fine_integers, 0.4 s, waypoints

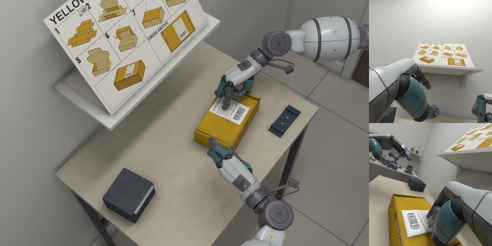R 821 -30 80, 0 48 -88, 40 80 44, 0, tips 30 55 100, 25 67 156, 8 54 93. L 703 155 183, 82 -44 -37, -55 -39 -74, 30, tips 21 -23 153, 21 -93 155, 9 -55 93. Base. Camera 323 661 1338, 38 -37 -85, -75 -66 -5
82123,-3045,8049,-6097,-28863,-7402,0,2956,5466,9972,2455,6729,15566,849,5404,9297,70301,15486,18301,-18417,15736,-16072,3011,2106,-2321,15342,2149,-9280,15507,883,-5463,9263,0,0,0

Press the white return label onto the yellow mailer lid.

79314,-3625,7512,-6062,-28829,-7293,0,2974,5472,9992,2368,6747,15546,847,5403,9285,70316,15470,18274,-18422,15735,-16062,3011,2121,-2324,15359,2120,-9284,15501,881,-5462,9272,-12,-16,-7
